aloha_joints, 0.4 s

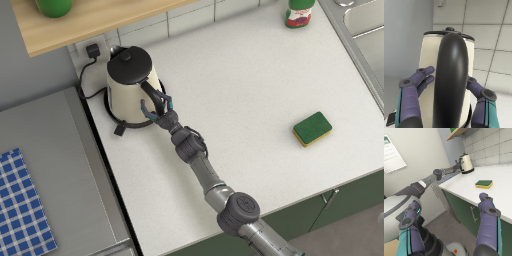R joints 124 37 45 74 30 -83 5, 361 -88 1121, -28 96 -7, 92 25 -29, 83, tips 0 -50 96, 8 49 97, -8 49 97. L joints 114 74 29 32 156 -23 -120, 309 740 1070, 48 87 13, 88 -48 0, 37, tips 0 24 96, 8 -24 97, -8 -24 97. Torso joints 287. Camera -338 330 2589, 37 17 -91, 40 -92 -1
[1.996, 1.288, 0.512, 0.556, 2.719, -0.408, -2.086, 0.45, 0.000, 0.024, 0.096, 0.008, -0.024, 0.097, -0.008, -0.024, 0.097, 2.161, 0.651, 0.787, 1.286, 0.518, -1.457, 0.086, 1.00, 0.000, -0.050, 0.096, 0.008, 0.049, 0.097, -0.008, 0.049, 0.097, 0.287]

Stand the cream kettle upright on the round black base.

[2.116, 1.345, 0.493, 0.667, 2.715, -0.453, -2.195, 0.48, 0.000, 0.026, 0.096, 0.008, -0.026, 0.097, -0.008, -0.026, 0.097, 2.163, 0.652, 0.787, 1.288, 0.517, -1.456, 0.086, 1.00, 0.000, -0.050, 0.096, 0.008, 0.049, 0.097, -0.008, 0.049, 0.097, 0.287]
